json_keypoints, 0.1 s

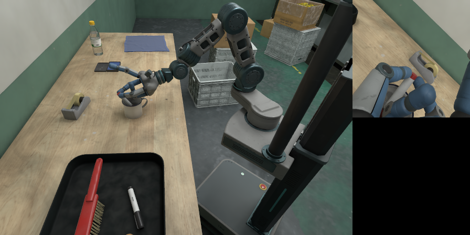R 540 409 1003, 48 83 -29, 84 -52 -12, 11, tips 0 -12 157, 124 0 138, 0 18 161, 24 0 99. Camera -102 816 1507, 48 -58 -65, -75 -66 3
{"arm": {"points": [483.3, 309.0, 1038.2, 527.4, 416.7, 1005.1, 553.2, 400.6, 1001.4], "thumb": [0.0, -11.8, 157.3], "index": [123.5, 0.0, 137.8], "middle": [0.0, 17.8, 161.3], "ring": [23.6, 0.0, 98.6]}}

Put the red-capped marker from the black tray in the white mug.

{"arm": {"points": [483.4, 309.0, 1038.5, 531.9, 413.8, 1004.6, 548.8, 403.3, 1002.2], "thumb": [0.0, -3.1, 152.8], "index": [123.9, 0.0, 137.4], "middle": [0.0, 4.1, 155.8], "ring": [23.5, 0.0, 99.0]}}
